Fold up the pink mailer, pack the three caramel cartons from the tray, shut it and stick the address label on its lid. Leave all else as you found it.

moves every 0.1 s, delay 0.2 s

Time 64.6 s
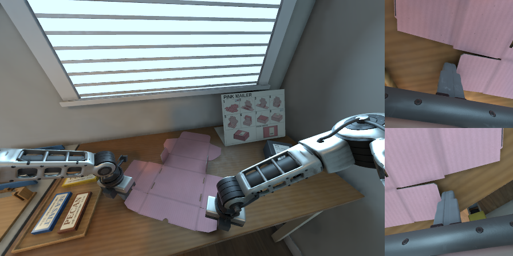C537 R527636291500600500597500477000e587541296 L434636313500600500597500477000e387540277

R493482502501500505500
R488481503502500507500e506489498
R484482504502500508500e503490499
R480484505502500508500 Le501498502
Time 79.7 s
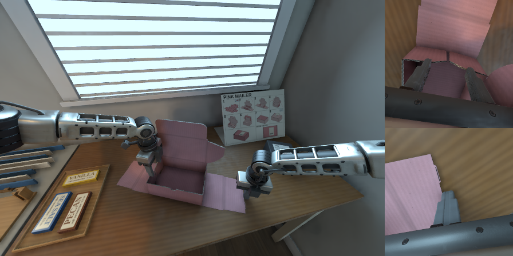C536 R557636315500600500598500480000e607540283 L462618336500600501520499598061e407536297

R490476503
R485476504
R483479505
R495489502
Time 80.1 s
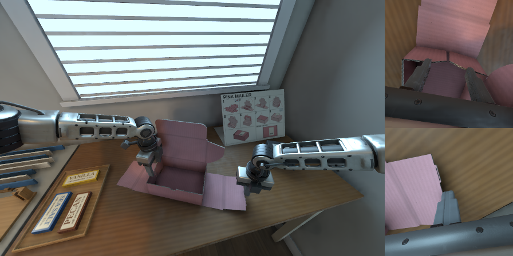C536 R556629315501600500598499480000e608537283 L462618336500600501520499598061e407536297

R509503499
R517522498
R515533498
R507529499
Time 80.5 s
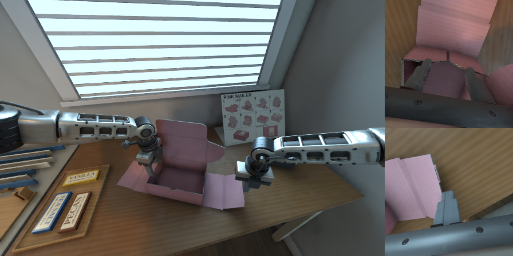C536 R555624315500600500598500480000e609535283 L462618336501600501520499598061e407536297

R499519501e494507505
R497509502
R499503501
hold
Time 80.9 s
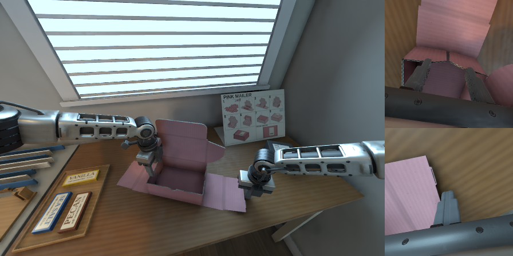C536 R558636315500600500598500480000e608540282 L462618336500600501520499598061e407536297

hold
R494487504500500502500
R489475507500500504500
R483471507501500507500
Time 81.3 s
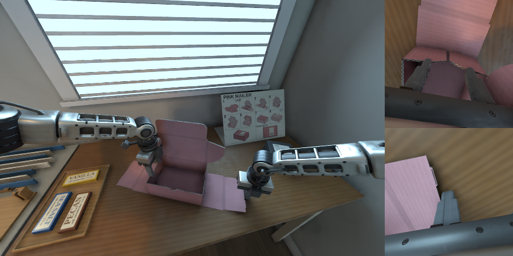C536 R558636315500600500598500480000e608540283 L462618336500600501520499598061e407536297

R476473508502500511500
R470480508503500514500
R467489509504500516500
R472503507503500517500
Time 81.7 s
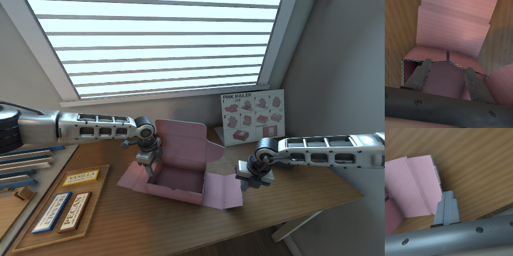C536 R551623317488599502597512480000e610536281 L462618336500600501520499598060e407536297

R480513505503500516500
R490523503501500505500
R496529502499500492500
R498528501496500481500e467502529
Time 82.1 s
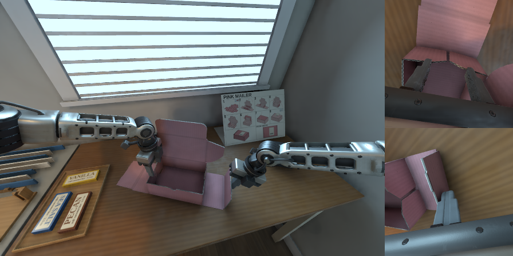C536 R541625319466594506592534481000e612540279 L462618336500600501520499598060e407536297

R499521501495500475500
R497512502497500480500
R495506502498501489500
R496503502499501495500
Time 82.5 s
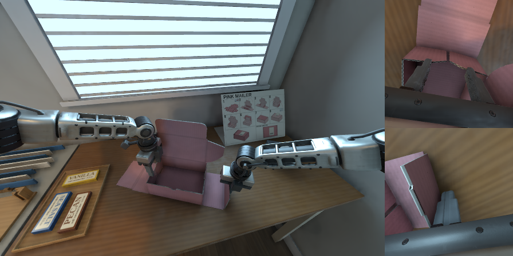C536 R540635319493600501598507481000e600542289 L462618336500600501520499598060e407536297

hold
R499502501
hold
R499501501
